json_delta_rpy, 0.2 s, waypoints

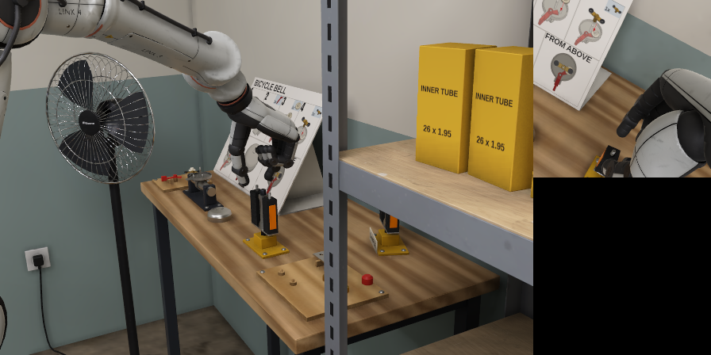R 735 120 150, 7 24 -97, 95 -30 -1, 20, tips 21 37 177, 21 96 178, 9 62 105, -14 57 93, -31 56 84. Camera -137 -647 506, 73 62 -30, 64 -77 -4

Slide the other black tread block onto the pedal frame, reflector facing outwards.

{"arm": {"position": {"x": -0.8, "y": -0.1, "z": -8.6}, "rotation": {"roll": 0.0, "pitch": -0.3, "yaw": -1.6}, "index": {"index_x": -0.2, "index_y": -0.7, "index_z": -0.1}, "middle": {"middle_x": -0.1, "middle_y": 0.3, "middle_z": 0.4}, "ring": {"ring_x": 0.0, "ring_y": 0.0, "ring_z": -0.3}, "little": {"little_x": 0.3, "little_y": 0.0, "little_z": 0.0}}}
